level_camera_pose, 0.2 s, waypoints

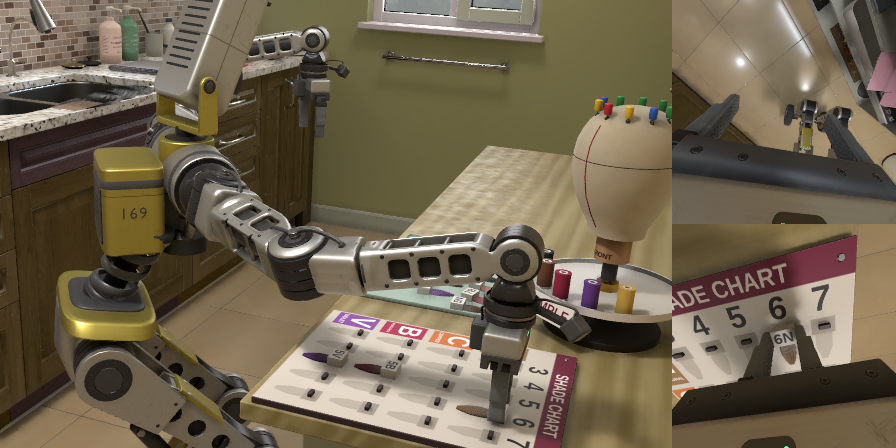R 240 539 942, 0 100 0, -34 0 -94, 29. L -40 388 1954, 0 100 0, 35 0 -94, 110. Base. Camera 568, 2 31 95, 100 -5 0
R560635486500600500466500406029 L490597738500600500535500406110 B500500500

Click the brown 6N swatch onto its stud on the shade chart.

R560634486500600500466500406039 L490597739
